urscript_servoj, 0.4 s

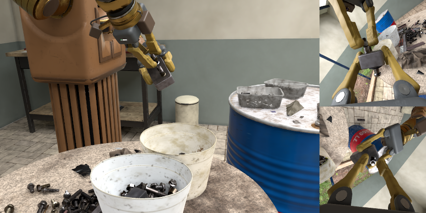R joints 142 6 -39 116 64 -71 -73, 395 -321 244, 20 64 -74, 12 73 67, 23. L joints 37 -10 114 88 19 26 -18, 407 -309 205, 36 -93 -10, -84 -28 -48, 45. Torso joints 519. Camera 586 -950 341, -26 91 -32, 97 26 -3
servoj([2.4794, 0.0993, -0.6824, 2.0313, 1.1218, -1.2400, -1.2723]) # right
rq_move(196) # right
servoj([0.6378, -0.1706, 1.9974, 1.5362, 0.3248, 0.4559, -0.3089]) # left
rq_move(140) # left
set_torso([0.519])

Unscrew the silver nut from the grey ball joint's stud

servoj([2.3814, -0.0108, -0.7811, 2.0335, 1.2263, -1.3860, -0.2498]) # right
servoj([0.6386, -0.1702, 1.9982, 1.5429, 0.3241, 0.4603, -0.3081]) # left
rq_move(171) # left
set_torso([0.518])
